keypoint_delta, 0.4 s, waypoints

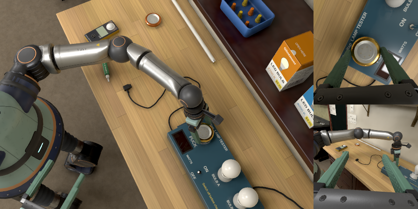R -227 819 165, 39 16 91, 92 -3 -39, 80. L 168 1077 360, 28 95 -15, -50 1 -87, 70. Camera 1167, 0 92 39, 100 -1 0

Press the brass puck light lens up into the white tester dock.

R500500500 L502516495505501508495501492
